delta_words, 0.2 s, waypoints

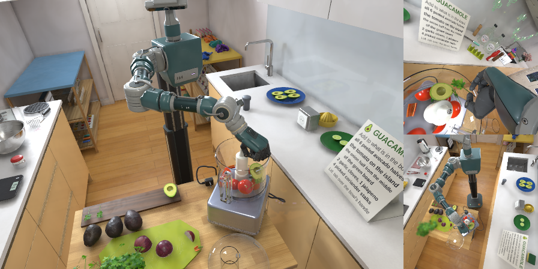R 147 602 703, 0 100 -1, 91 0 -41, 1, tips 18 35 107, 19 56 108, 6 45 63, -10 43 56, -22 42 51. Base. Camera 886, -4 56 83, 100 7 0

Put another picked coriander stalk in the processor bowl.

R left 1 down 1 tipaway 0 close 1t500503498i500497498m500499501r500500500l501500501 B500500500
